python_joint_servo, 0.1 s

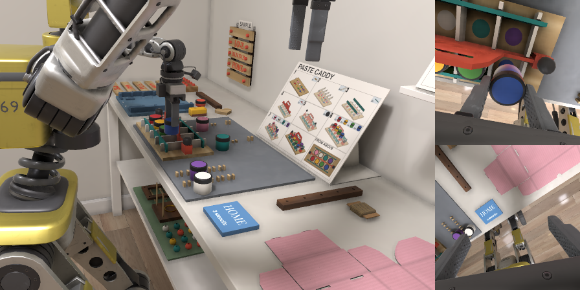R joints 147 33 -121 82 -46 102 -128, 419 -200 408, 0 0 -100, -19 -98 0, 110. L joints 98 94 -102 137 -93 88 55, 272 336 109, 0 0 -100, 19 -98 0, 47. Torso joints 379. Base. Camera 131 -798 487, 23 90 -37, 97 -23 6
right.servo_j([2.565, 0.582, -2.111, 1.439, -0.799, 1.778, -2.240])
right.gripper.move(0.110)
left.servo_j([1.713, 1.639, -1.772, 2.400, -1.622, 1.535, 0.956])
left.gripper.move(0.047)
torso.move(0.379)
base.move(0.000, 0.000, 0.000)

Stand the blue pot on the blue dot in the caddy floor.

right.servo_j([2.566, 0.583, -2.111, 1.440, -0.800, 1.778, -2.239])
left.servo_j([1.688, 1.646, -1.789, 2.401, -1.652, 1.510, 0.950])
left.gripper.move(0.044)
